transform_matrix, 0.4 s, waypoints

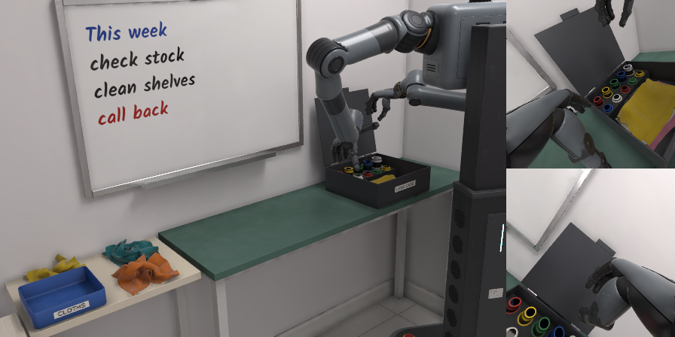R 477 152 309, 32 19 -93, 79 49 37, 35, tips 17 21 123, 26 73 125, 6 73 124, -15 73 121. L 296 316 178, 9 -17 -98, -99 -13 -7, 96, tips 17 13 122, 29 -107 123, 6 -107 125, -18 -107 121. Base. Camera -1426 887 740, 95 -12 -30, -14 -99 -5
right matrix: -0.524 0.791 0.316 0.477 0.852 0.488 0.191 0.152 -0.003 0.370 -0.929 0.309; gripper: 0.035; thumb: 0.017 0.021 0.123; index: 0.026 0.073 0.125; middle: 0.006 0.073 0.124; ring: -0.015 0.073 0.121
left matrix: 0.115 -0.989 0.087 0.296 -0.976 -0.129 -0.174 0.316 0.183 -0.065 -0.981 0.178; gripper: 0.096; thumb: 0.017 0.013 0.122; index: 0.029 -0.107 0.123; middle: 0.006 -0.107 0.125; ring: -0.018 -0.107 0.121
base: 0.000 0.000 0.000

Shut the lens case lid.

right matrix: -0.482 0.748 0.457 0.523 0.876 0.411 0.252 0.201 0.001 0.521 -0.853 0.382; gripper: 0.036; index: 0.025 0.073 0.125
left matrix: 0.025 -0.993 0.112 0.249 -0.956 -0.057 -0.287 0.364 0.291 -0.100 -0.951 0.171; index: 0.029 -0.106 0.123; middle: 0.006 -0.108 0.125
